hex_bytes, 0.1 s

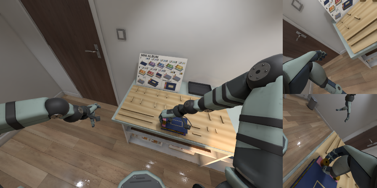R 147 547 298, -1 100 -1, -95 0 30, 17, tips 12 24 104, 20 54 105, 5 51 105, -9 36 47. L -270 500 307, -1 100 -1, 7 -1 -100, 81, tips 13 25 94, 18 -104 95, 4 -105 96, -11 -105 93. Base. Camera 616, 0 71 71, 100 0 0

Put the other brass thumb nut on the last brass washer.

8037FA8017FD8009BFFC880581A7F98007F37FA800800800800800800800800800800800800000800800800800800800800800800800800800800800800
